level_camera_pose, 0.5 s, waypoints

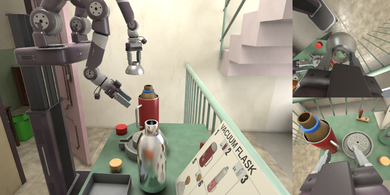R -100 320 855, 73 69 2, 3 -1 -100, 72. L -80 172 1176, -1 100 0, 79 1 62, 57. Base. Camera 539, -1 33 94, 100 2 0
R475580464573569502503499400072 L480543544499600500579501562057 B500500500

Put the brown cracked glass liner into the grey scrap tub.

R489557461545589499500499400072 L480543544499600500579501562047
